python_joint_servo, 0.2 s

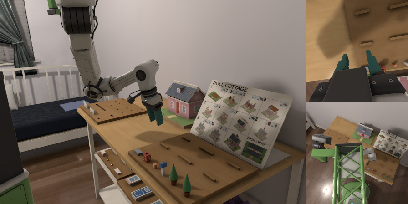R joints -45 34 113 134 -24 -108 -57, 501 -228 939, 19 -11 -98, -47 -88 1, 50. Torso joints 573. Base. Camera -332 -711 1314, 82 49 -29, 50 -86 -3
arm.servo_j([-0.778, 0.597, 1.967, 2.344, -0.414, -1.890, -0.988])
arm.gripper.move(0.050)
torso.move(0.573)
base.move(0.000, 0.000, 0.000)

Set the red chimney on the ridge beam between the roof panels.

arm.servo_j([-0.724, 0.510, 2.033, 2.314, -0.384, -1.957, -1.061])
